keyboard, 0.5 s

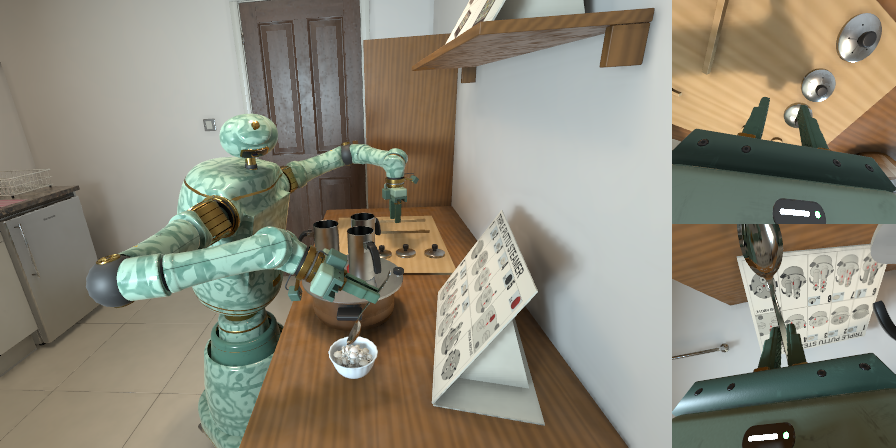R 49 370 626, 86 50 -3, 3 0 100, 10. L 195 440 1283, 0 100 0, 21 0 -98, 40. Base. Camera 1388, -2 33 94, 100 6 0

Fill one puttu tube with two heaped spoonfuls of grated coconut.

R> d28 f13 w13 x10
